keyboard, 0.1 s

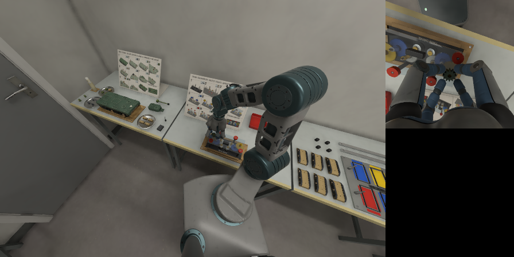R 131 656 426, 0 100 0, -63 0 77, 34, tips 0 -27 157, 27 0 157, 0 26 157, -26 0 157. Base. Camera 755, 0 82 58, 100 0 0

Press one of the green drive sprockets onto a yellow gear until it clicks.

> r3
